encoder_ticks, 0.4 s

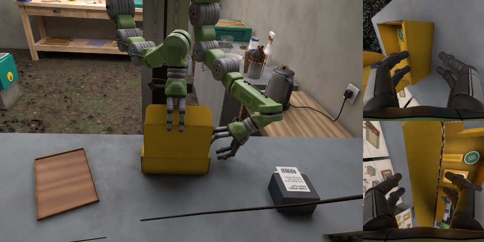R joints -33 42 32 45 31 -121 -115, 653 124 221, 40 4 -92, -91 -11 -40, 87, tips 18 -52 146, 18 51 146, -18 51 147, -18 -52 147. L joints 31 19 50 18 93 -132 -62, 555 280 62, 9 -73 -67, -6 67 -74, 60, tips 18 38 147, 18 -38 146, -18 -37 146, -18 38 147. Torso joints 727. Base. Camera 1342 165 674, -84 -2 -54, -7 100 6
1669,2523,2415,2557,2397,675,735,87,18,-52,146,18,51,146,-18,51,147,-18,-52,147,2396,2260,2612,2256,3104,548,1344,60,18,38,147,18,-38,146,-18,-37,146,-18,38,147,727,0,0,2048

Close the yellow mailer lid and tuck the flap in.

1662,2456,2473,2571,2457,607,786,90,18,-53,146,18,53,146,-18,53,146,-18,-53,146,2388,2257,2597,2268,3071,564,1338,46,18,39,147,18,-11,141,-18,-18,143,-18,38,147,726,0,0,2048
